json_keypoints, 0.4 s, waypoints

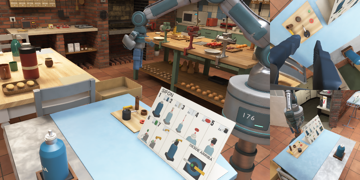R 332 -593 1141, 15 5 -99, 94 31 16, 41. Base. Camera 1265 38 1496, -76 -52 -40, -57 82 3
{"arm": {"points": [313.3, -598.9, 1259.0, 303.2, -602.4, 1135.6, 360.1, -583.6, 1145.4]}, "base": [0.0, 0.0, 0.000]}

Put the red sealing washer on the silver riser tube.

{"arm": {"points": [318.7, -566.0, 1104.0, 308.4, -569.3, 980.7, 366.4, -554.0, 990.4]}}
